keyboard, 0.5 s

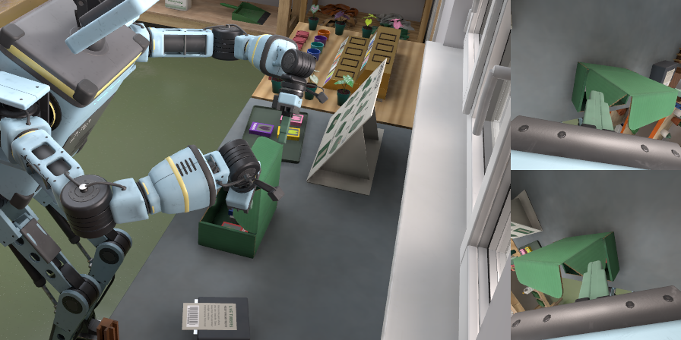R 53 903 1211, 15 86 48, -24 50 -83, 0. L 145 904 1516, -14 87 -48, -24 -50 -83, 0. Base. Camera 1108, 4 55 83, 100 -8 0

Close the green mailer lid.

R> d15 w33 L> a4 s37
